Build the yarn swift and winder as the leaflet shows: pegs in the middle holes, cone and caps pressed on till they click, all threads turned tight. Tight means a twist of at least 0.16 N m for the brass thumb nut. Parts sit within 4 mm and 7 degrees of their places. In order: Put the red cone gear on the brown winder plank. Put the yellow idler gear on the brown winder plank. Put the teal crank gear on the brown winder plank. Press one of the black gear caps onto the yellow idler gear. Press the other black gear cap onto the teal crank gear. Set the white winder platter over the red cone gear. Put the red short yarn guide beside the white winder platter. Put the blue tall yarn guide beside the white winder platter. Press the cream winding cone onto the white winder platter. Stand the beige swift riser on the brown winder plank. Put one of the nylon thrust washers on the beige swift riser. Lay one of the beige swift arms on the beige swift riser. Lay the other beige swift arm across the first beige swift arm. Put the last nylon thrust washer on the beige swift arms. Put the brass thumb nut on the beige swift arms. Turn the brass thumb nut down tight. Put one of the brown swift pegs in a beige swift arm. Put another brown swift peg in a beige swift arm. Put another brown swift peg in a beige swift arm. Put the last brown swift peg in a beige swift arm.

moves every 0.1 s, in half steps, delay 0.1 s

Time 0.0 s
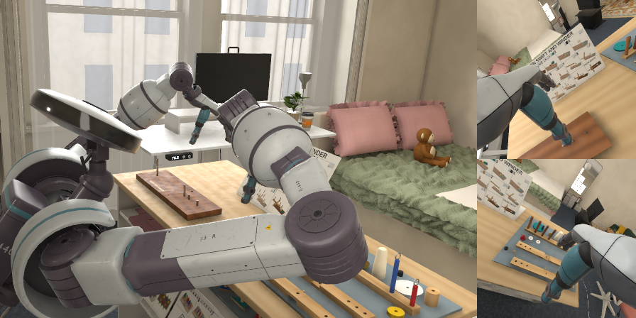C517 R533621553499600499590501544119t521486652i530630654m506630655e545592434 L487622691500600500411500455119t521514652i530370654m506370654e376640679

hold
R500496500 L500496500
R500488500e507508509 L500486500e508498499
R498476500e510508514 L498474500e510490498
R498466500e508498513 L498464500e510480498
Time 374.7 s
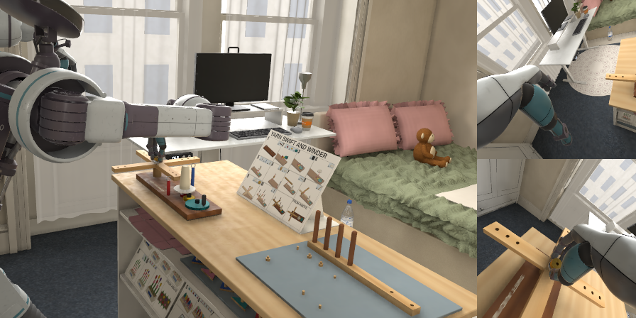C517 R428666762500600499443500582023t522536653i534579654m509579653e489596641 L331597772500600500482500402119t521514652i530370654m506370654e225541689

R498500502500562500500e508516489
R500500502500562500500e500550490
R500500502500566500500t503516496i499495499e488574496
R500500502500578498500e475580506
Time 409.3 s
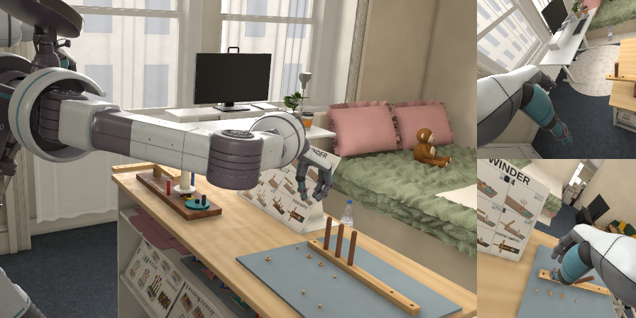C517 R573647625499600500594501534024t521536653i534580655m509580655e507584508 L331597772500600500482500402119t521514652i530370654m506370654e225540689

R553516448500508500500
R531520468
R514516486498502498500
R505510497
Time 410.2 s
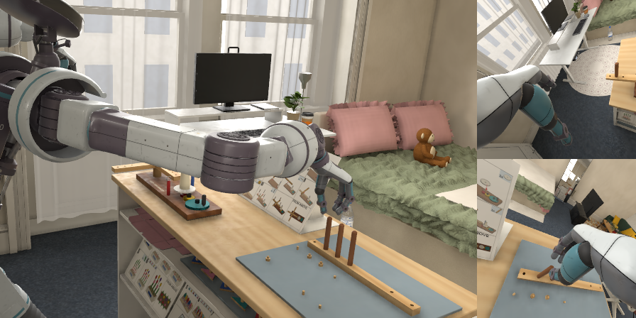C517 R585652613499600500596501528024t521536653i534580655m509580655e505585504 L331597772500600500482500402119t521514652i530370654m506370654e225540689

R498510498
R498520498
R500538498
R500556500
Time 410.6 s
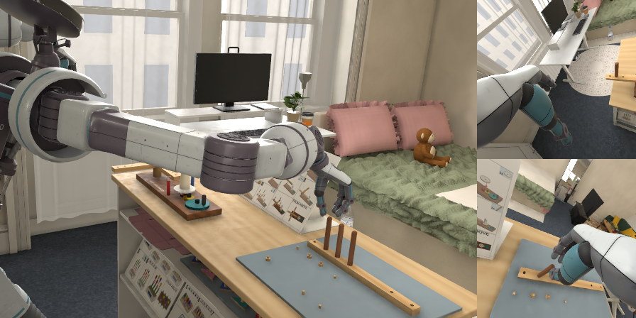C517 R584653613500600499596501528024t521536653i534580655m509580655e505585504 L331597772500600500482500402119t521514652i530370654m506370654e225540689

R500568500
R500568500
R498558500
R498542500
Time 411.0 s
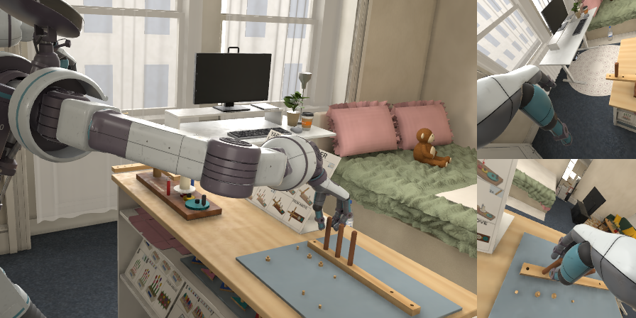C517 R584667613499600499596501528024t521536653i534580655m509580655e505588505 L331597772500600500482500402119t521514652i530370654m506370654e225540689

R500522498
R500508498
R500502500
Rt500503500i500498500m500498500
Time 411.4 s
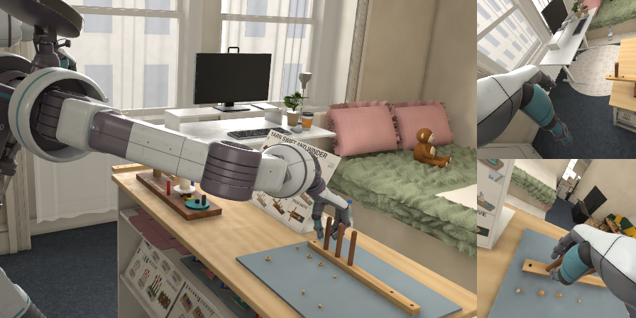C517 R584673613499600500596501528024t521536653i534580655m509580655e506590506 L331597772500600500482500402119t521514652i530370654m506370654e225540689

Rt500506500i500495500m500494500
Ri500495500
Rt500505500i500494500m500494500
Rt500504500i500494500m500494500
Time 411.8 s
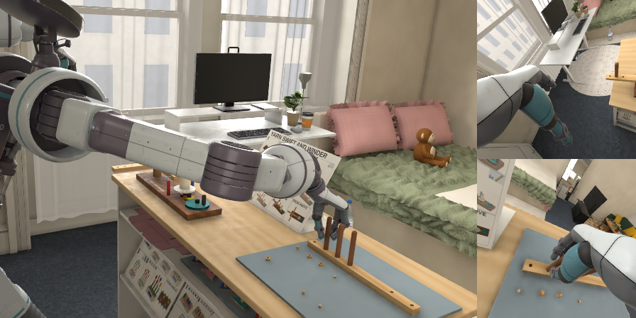C517 R584673613499600500596501528015t521540653i534576655m509575655e506590506 L331597772500600500482500402119t521514652i530370654m506370654e225540689

Rt500504500i500494500m500494500
Rt500500499i500494500m500497500
Rt500503499i499498499m500498499
Rt501507498i499498499m499497498
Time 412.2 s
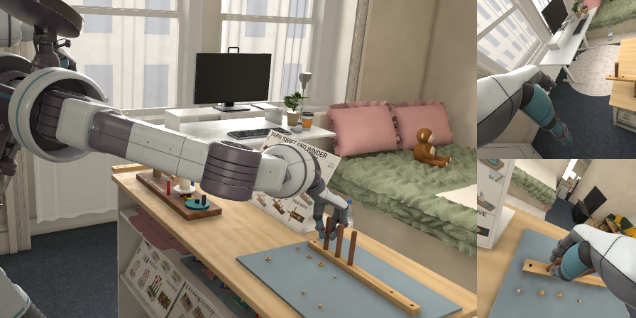C517 R584673613500600500596501528007t521542654i534570655m509570655e506590506 L331597772500600500482500402119t521514652i530370654m506370654e225540689

Rt501512497i499498498m499496497
Rt501509498m500497498
Ri499496499m500497499
Ri499495499
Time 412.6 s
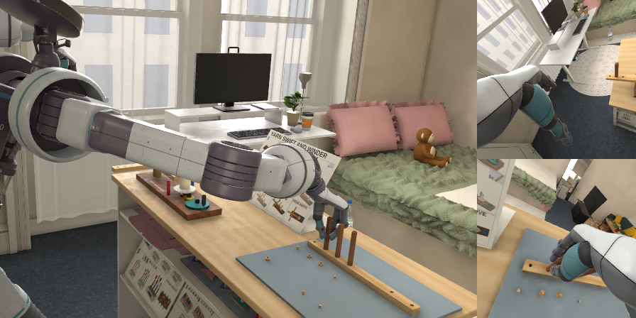C517 R584673613500600500596501528005t522544653i534571655m509569654e506590506 L331597772500600500482500402119t521514652i530370654m506370654e225540689

hold
hold
hold
R500496500
R500488500
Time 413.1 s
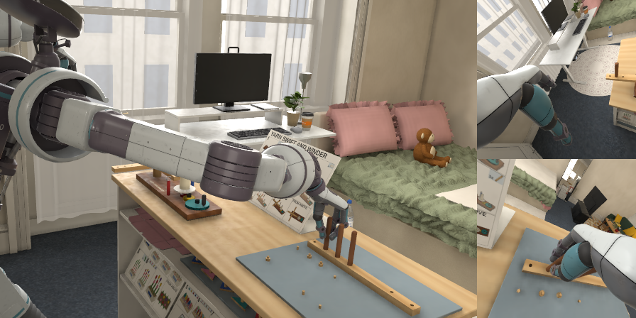C517 R584673613500600500596501528005t522544653i534570655m509570655e506590506 L331597772500600500482500402119t521514652i530370654m506370654e225540689

R500476502
R493466509e500486498
R482458522
R467462545
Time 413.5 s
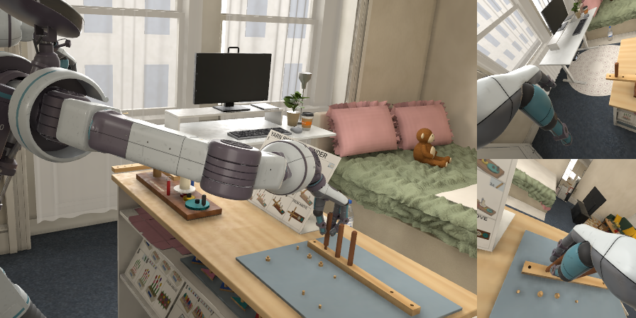C517 R584669613500600500596500528005t522544653i534570655m509570655e506589506 L331597772500600500482500402119t521514652i530370654m506370654e225540689

R451474569500498500500
R440486586
R435488593500496500500e524502552
R431490594t500508498i499495498m500496498e525502559
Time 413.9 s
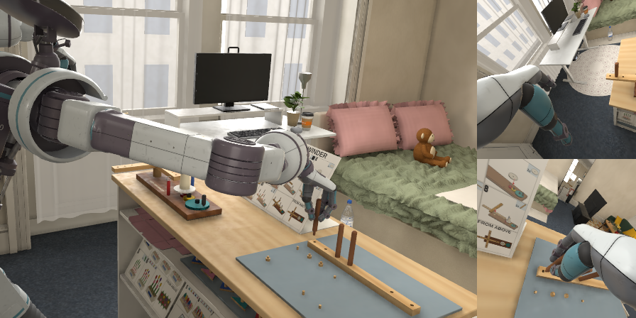C517 R574662626500600500596500529005t522544653i534570655m509570655e508589511 L331597772500600500482500402119t521514652i530370654m506370654e225540689

R431490592t500509497i499494498e525504563
R431492592500498502500t500510497m500495498e524508567
R433490595500496502500e523508572
R433492595e522508576
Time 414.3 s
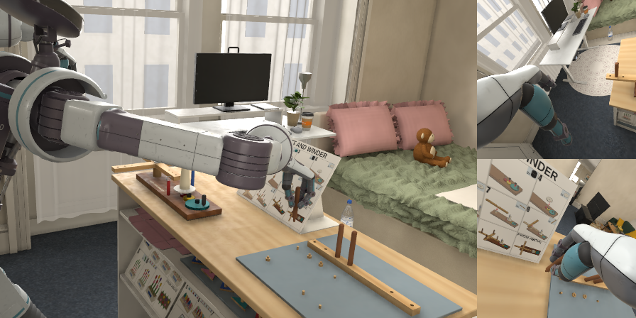C517 R560660646500600500595500531005t521544653i534570655m509569654e513589524 L331597772500600500482500402119t521514652i530370654m506370654e225540689

R431492594500496500500e520506580
R431492594e518508582
R433490595500496500500e514506589
R431492594e512506593
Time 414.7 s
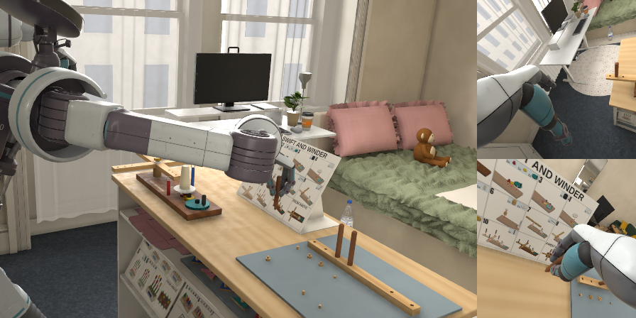C517 R545658665499600500594501533005t521544653i534570655m509569655e517591541 L331597772500600500482500402119t521514652i530370654m506370654e225540689

R431490594500498500500e509504595
R431492592500498500500e505504596
R431492592500496500500e501504597
R433488595e496502601
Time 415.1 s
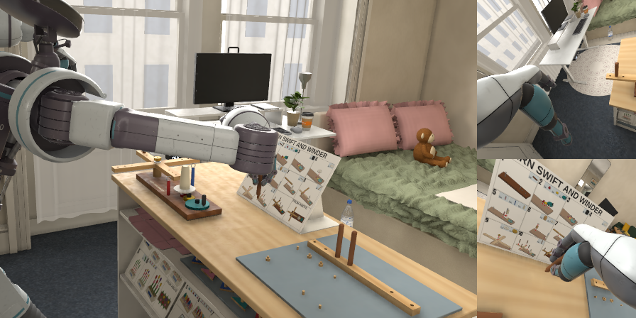C517 R530657685499600500594501535005t521544653i534570655m509569655e519592561 L331598772500600500482500402119t521514652i530370654m506370654e225540689

R431492594500496500500e492504602
R431492594e486504603
R431492594e482502602
R431492592500498498500e478500602
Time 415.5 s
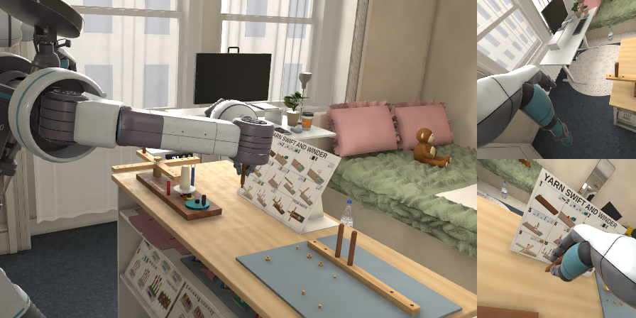C517 R516655705499600500593501537005t521544653i534570655m509569655e517593582 L331597772500600500482500402119t521514652i530370654m506370654e225540689

R431492592500496498500e472502601
R433490595500496500500e468500600
R431490594e462498599
R429494592500498500500e458500599
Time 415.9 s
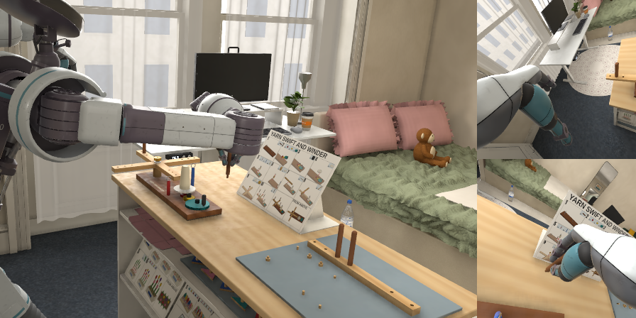C517 R501653725499600500592501539005t521544653i534570655m509569655e512593604 L331597772500600500482500402119t521514652i530370654m506370654e225540689

R431488594502496498500e453496596
R431494592e449500595
R433490593502496498500e443496592
R431492592e437496591
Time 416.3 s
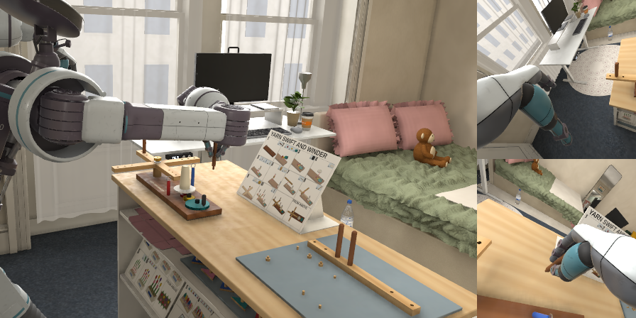C517 R486651744499600499591501541005t521544653i534570655m509569655e501592624 L331597772500600500482500402119t521514652i530370654m506370654e225540689

R431490594e433494589
R431494590500496500500e430498586
R436494587e427496580
R443490580e428492570
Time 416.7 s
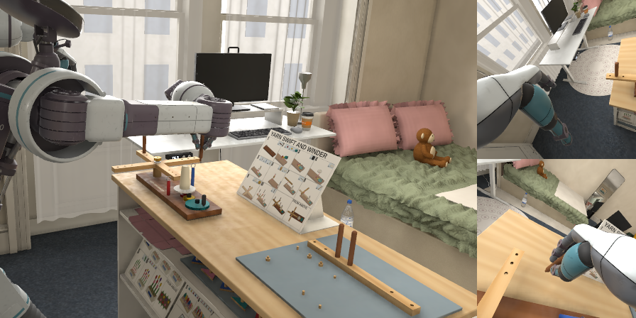C517 R472650764499600499590501543005t521544653i534570655m509569655e487592644 L331598772500600500482500402119t521514652i530370654m506370654e225540689

R449494567502498498500e434496559
R459498552e447498544
R471498540
R484506524
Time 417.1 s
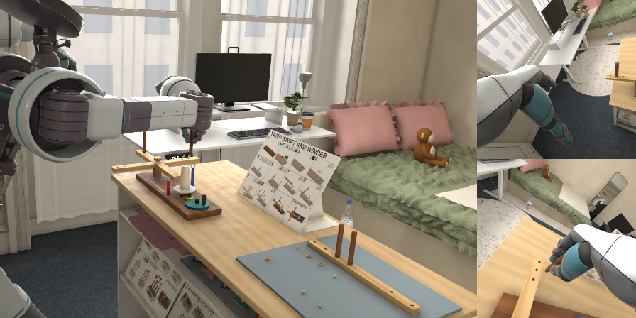C517 R460648778499600499590501544005t521544653i534570655m509569655e473590657 L331597772500600500482500402119t521514652i530370654m506370654e225540689

R492512513
R497516506
R500516502502498500500
R500510500
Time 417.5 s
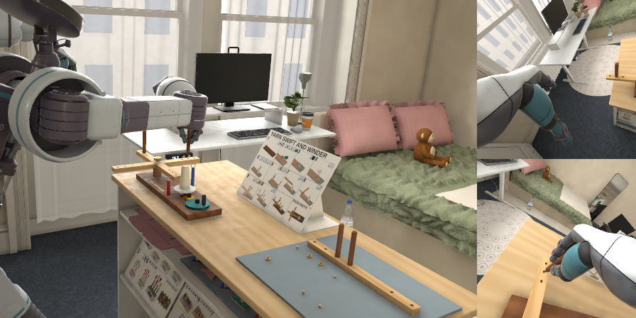C517 R458651782500600499590501544005t521544653i534570655m509569655e468592660 L331597772500600500482500402119t521514652i530370654m506370654e225540689

hold
Rt502510497i498494498
hold
hold
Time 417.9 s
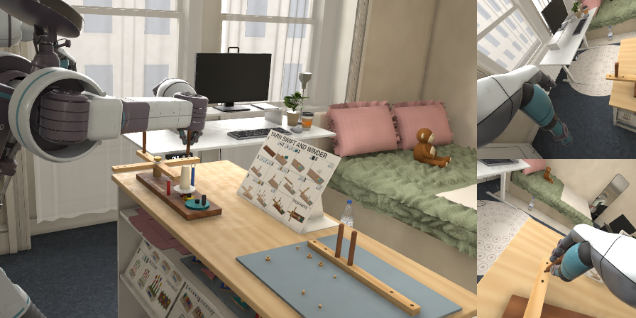C517 R458652782499600500589501545005t521544653i534570655m509569655e469592659 L331597772500600500482500402119t521514652i530370654m506370654e225540689

hold
hold
R502502500
R502504500
R502506500
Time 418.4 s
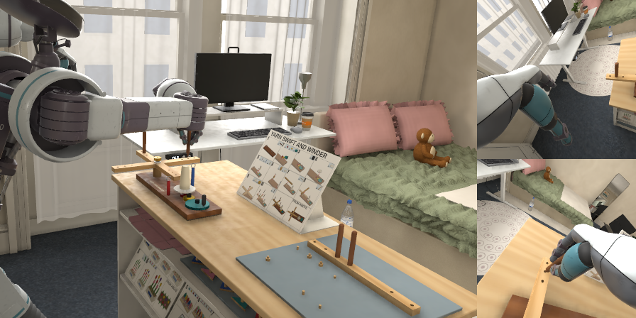C517 R458652782499600500589501545005t522544653i534570655m509569655e469592659 L331597772500600500482500402119t521514652i530370654m506370654e225540689

R502508500
R502508500
R500506500
R500506500
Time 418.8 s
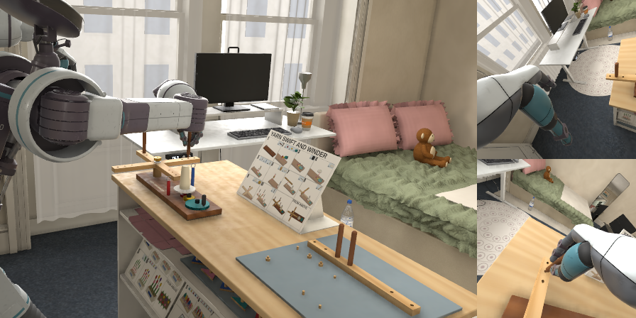C517 R458654782499600500589501545005t522544653i534570655m509569655e469593659 L331597772500600500482500402119t521514652i530370654m506370654e225540689

R500508500
R500510500
R500510500
R500510500
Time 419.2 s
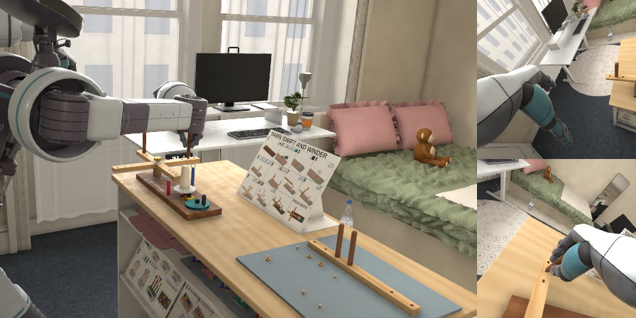C517 R458655782499600500589501545005t522544653i534570655m509569655e469594659 L331597772500600500482500402119t521514652i530370654m506370654e225540689

R500510500
R498510500
R500510500
R500508500
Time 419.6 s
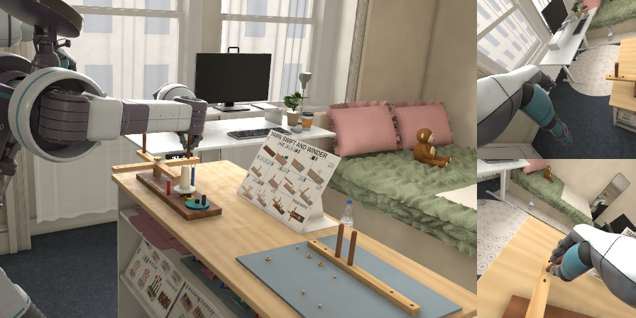C517 R458657782499600500589501545005t522544653i534570655m509569655e468596659 L331597772500600500482500402119t521514652i530370654m506370654e225540689

hold
hold
hold
R500500500t500505499i499497499m500498499
Rt500501500i500499500m500499500
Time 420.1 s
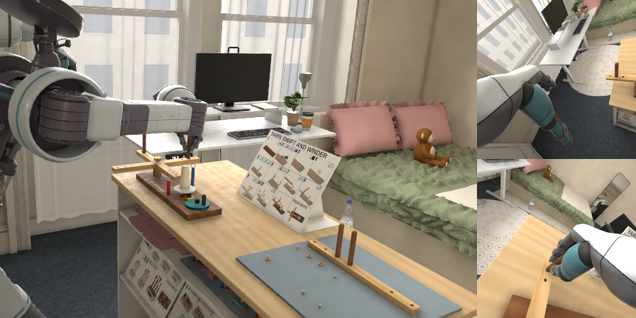C517 R458658782499600500589501545005t522544653i534570655m509569655e468596659 L331597772500600500482500402119t521514652i530370654m506370654e225540689

Rt500499500i500501500m500501500
hold
Rt500499500i500501500m500501500
Ri500501500m500502500
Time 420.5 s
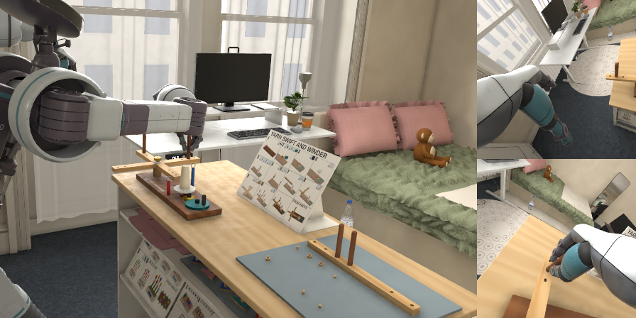C517 R458658782499600500589501545008t521542653i534572655m509571655e468596659 L331597772500600500482500402119t521514652i530370654m506370654e225540689

Rt500498500i500502500m500503500
Rt500498499i499503499
Ri500502500
Rt500501500i500501500m500502500
Rm500501500
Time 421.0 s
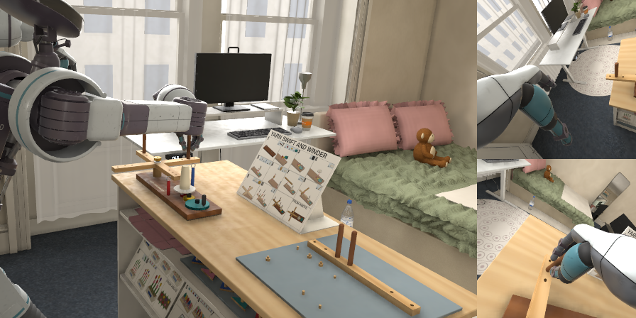C517 R458658782499600500589501545013t521540653i533575655m509574655e468596659 L331597772500600500482500402119t521514652i530370654m506370654e225540689

hold
hold
hold
R500496500t500498500i500501500m500502500
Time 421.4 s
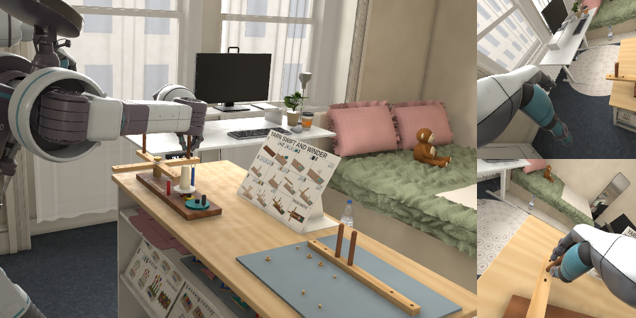C517 R458658782499600500589501545012t521542653i534575655m509575655e468596659 L331597772500600500482500402119t521514652i530370654m506370654e225540689

R500488500i500502500e502486502
R500466500t500498500
R500446500
R503428496t500496500i500504500m500504500
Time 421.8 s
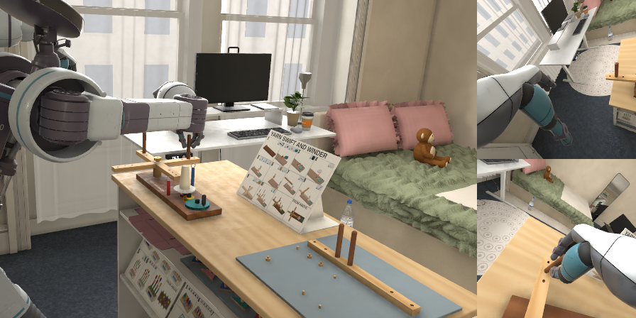C517 R458654782499600500589500545016t521540653i534576655m509576655e469594659 L331597772500600500482500402119t521514652i530370654m506370654e225540689

R507426491498502500500
R520438473498504500500e527464482
R534458453500504500500e550474463
R554482427500506500500e570490440
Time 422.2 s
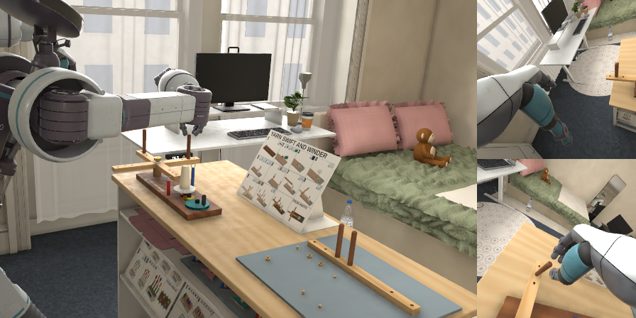C517 R461640779500600500590500543023t521536653i534580655m509580655e472587658 L331597772500600500482500402119t521514652i530370654m506370654e225540689

R564496413500508502500e578502427
R571504406498508502500e577506423
R570510404498508502500e573508418
R570506404498508502500e570506414
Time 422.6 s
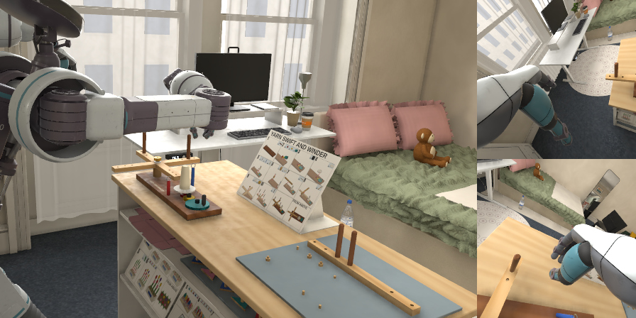C517 R474639761500600500592500539024t521536653i534580655m509580655e487586644 L331597772500600500482500402119t521514652i530370654m506370654e225540689

R568506403498508502500e564504413
R570510404498508502500e558506412
R570508404498508500500e552504411
R570508404498508500500e549506408
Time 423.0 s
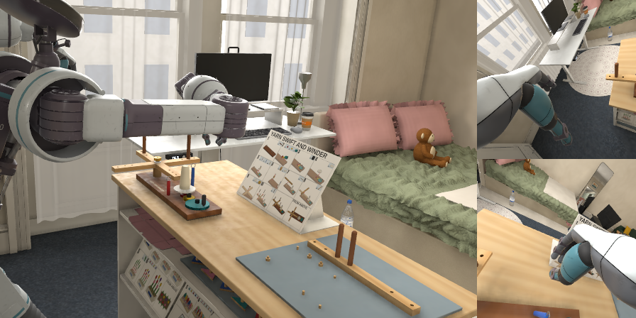C517 R489640741500600501594500533024t521536653i534580655m509580655e501587625 L331597772500600500482500402119t521514652i530370654m506370654e225540689

R570508404498508502500e545504408
R569508406498508502500e541502407
R569506406498508502500e535502406
R567506405498508500500e531502404
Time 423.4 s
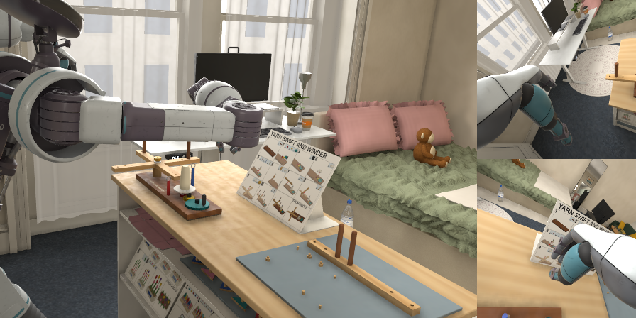C517 R503641721499600500596500528024t521536653i534580655m509580655e511588605 L331597772500600500482500402119t521514652i530370654m506370654e225540689

R567504405500508500500e525500403
R567508405498508500500e521500404
R569504406498508500500e517498403
R567508405498508502500e513500405
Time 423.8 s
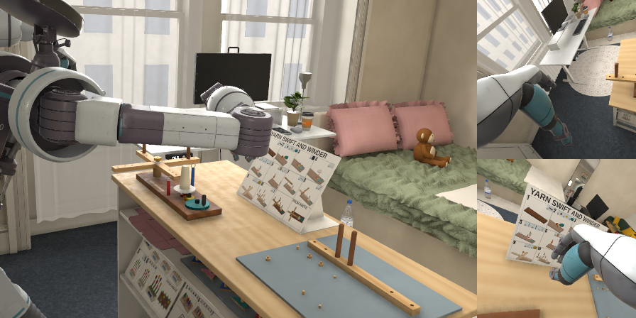C517 R518642701500600500597500522024t521536653i534580655m509580655e517588585 L331597772500600500482500402119t521514652i530370654m506370654e225540689

R567504405500508502500e509500404
R567504405500508500500e505498404
R567506405500508500500e500498407
R567504407500508500500e496496408
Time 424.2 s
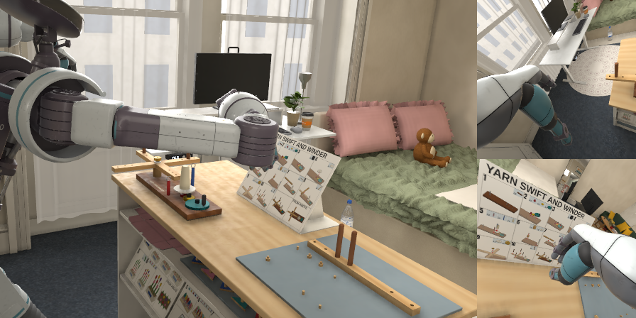C517 R532644681499600500599501517024t521536653i534580655m509580655e520588564 L331597772500600500482500402119t521514652i530370654m506370654e225540689

R569506406500508500500e493496414
R569508406498508500500e490500411
R567506405500508500500e487496415
R567502405500508500500e484492421
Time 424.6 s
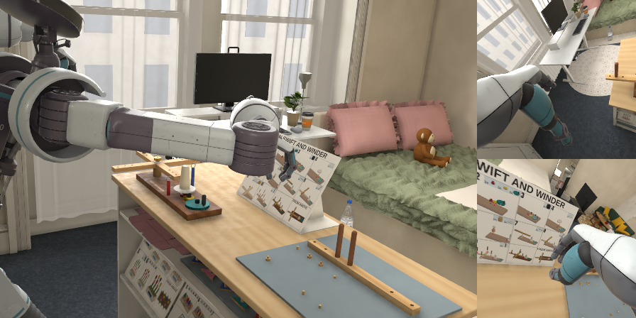C517 R547645661499600500599501511024t521536653i534580655m509580655e518588545 L331597772500600500482500402119t521514652i530370654m506370654e225540689

R567506405500508500500e482496422
R569502408500508500500e480492424
R567506405500508500500
R567504405500508500500
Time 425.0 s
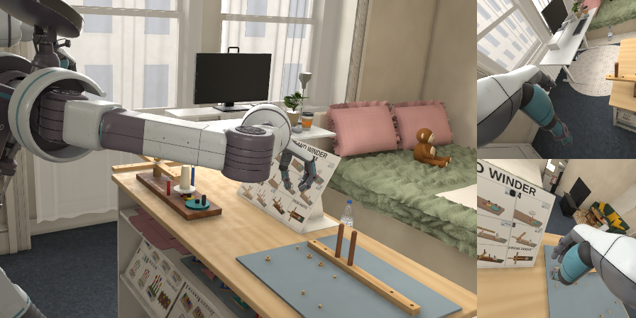C517 R561646642499600500600501505024t521536653i534580655m509580655e515586528 L331597772500600500482500402119t521514652i530370654m506370654e225540689

R567506405500508500500
R567506405500508500500
R567506407500508500500e476492446
R567504407500508498500e477490452
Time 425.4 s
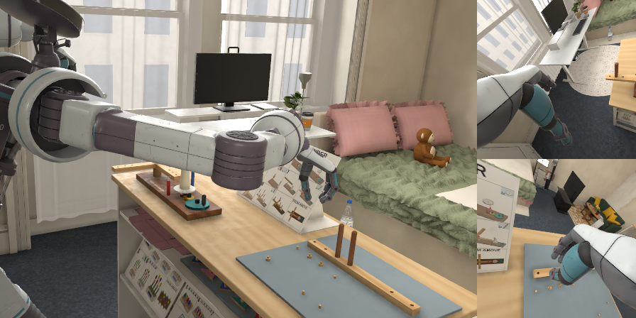C517 R576647622499600500600501500024t521536653i534580655m509580655e510586514 L331597772500600500482500402119t521514652i530370654m506370654e225540689

R565506411500508498500e479490456
R555514422498508500500e483498467
R544516440
R526518464500504498500
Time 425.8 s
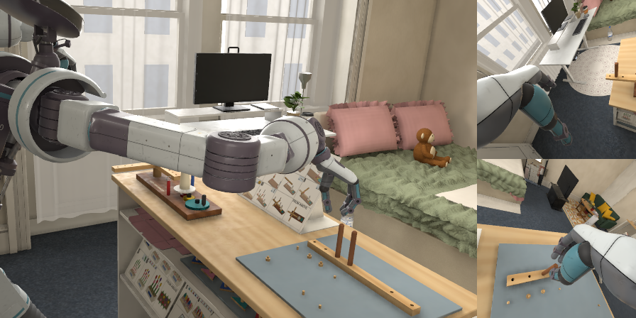C517 R588649604499600499600501494024t521536653i534580655m509580655e506585506 L331597772500600500482500402119t521514652i530370654m506370654e225540689

R511516483
R503510496
R500504500
hold
